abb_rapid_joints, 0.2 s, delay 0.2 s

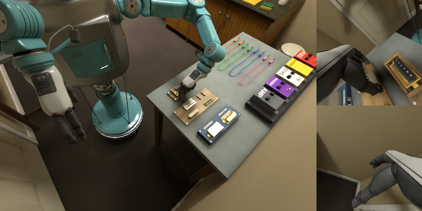R joints 116 16 -77 89 70 -96 69, 552 -32 350, 0 0 -100, 100 0 0, 96, tips 15 -12 123, 21 106 124, 4 106 125. L joints 27 81 -26 99 115 -65 -69, 416 397 80, 1 0 -100, -31 95 -1, 47, tips 15 -4 125, 15 -89 125, 6 -43 72. Torso joints 264. Base. Camera 795 92 700, -49 20 -85, 37 93 1
T_ROB_R: MoveAbsJ [116.0,16.2,-76.9,88.8,70.2,-96.4,69.3], vmax, fine, tool0;
T_ROB_R: g_MoveTo 96.0;
T_ROB_R: Set_thumb [15.0,-12.0,123.1];
T_ROB_R: Set_index [21.2,105.6,124.3];
T_ROB_R: Set_middle [4.0,106.3,125.3];
T_ROB_L: MoveAbsJ [26.6,81.1,-26.1,99.2,114.7,-65.4,-68.9], vmax, fine, tool0;
T_ROB_L: g_MoveTo 46.9;
T_ROB_L: Set_thumb [15.2,-4.2,124.6];
T_ROB_L: Set_index [15.1,-88.9,125.3];
T_ROB_L: Set_middle [6.0,-43.4,71.6];
Set_torso [263.6];
Set_base [0.0,0.0,0.0];

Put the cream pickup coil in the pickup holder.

T_ROB_L: MoveAbsJ [48.3,59.8,-29.9,78.7,98.8,-82.4,-67.4], vmax, fine, tool0;
T_ROB_L: g_MoveTo 46.2;
T_ROB_L: Set_thumb [14.9,-4.1,124.6];
T_ROB_L: Set_index [15.2,-88.5,125.2];
T_ROB_L: Set_middle [6.0,-43.6,73.6];
